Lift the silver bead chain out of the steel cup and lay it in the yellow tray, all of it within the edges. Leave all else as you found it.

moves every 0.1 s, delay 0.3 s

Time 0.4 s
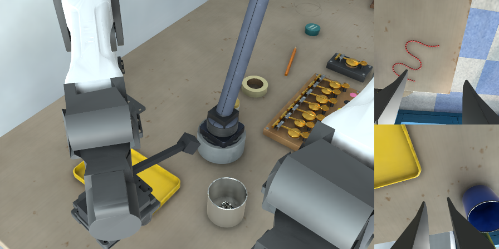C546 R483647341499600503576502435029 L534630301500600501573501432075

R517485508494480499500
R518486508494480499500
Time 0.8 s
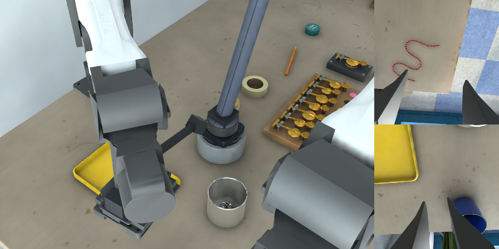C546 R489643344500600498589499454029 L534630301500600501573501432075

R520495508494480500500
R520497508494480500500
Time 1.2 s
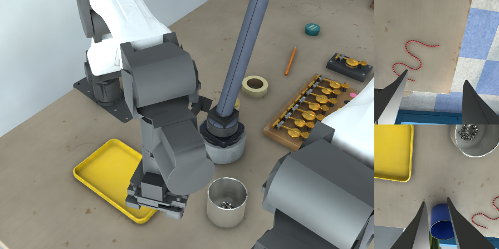C546 R497640347502600491598496479029 L534630301500600501573501432075

R519498508494481500500
R520499509494480500500
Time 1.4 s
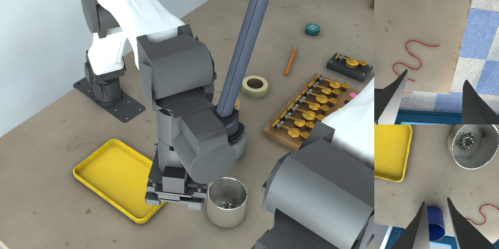C546 R501639348504599488600495493029 L534630301500600501573501432075

R518500507494480500500
R516502506494480500500
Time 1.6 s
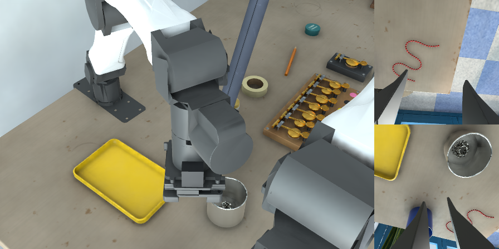C546 R504639350505599486600495505029 L534630301500600501573501432075

R513504506494480499500
R512506505494480500500
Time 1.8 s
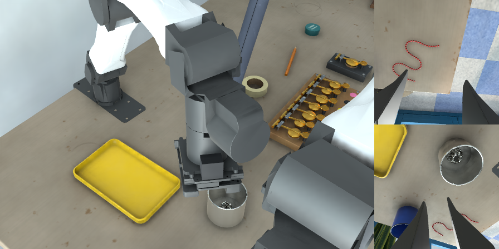C546 R508639352508598483598496519029 L534630301500600501573501432075

R511507505495481500500
R511507504495482499500
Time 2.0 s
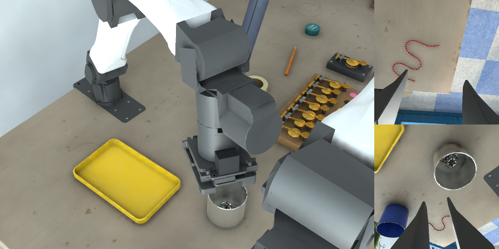C546 R511640353510598481595496532029 L534630301500600501573501432075

R509506504496485499500
R507503503497489499500
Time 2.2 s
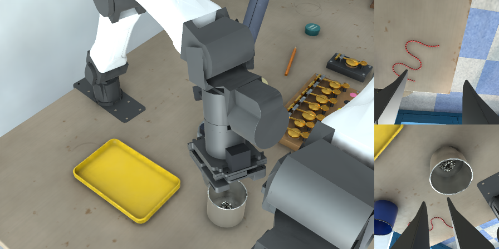C546 R514642354514597479588498548029 L534630301500600501573501432075

R505501502498493499500
hold
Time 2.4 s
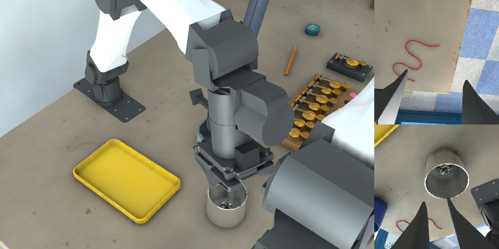C546 R516644355516596478583499555029 L534630301500600501573501432075

hold
hold
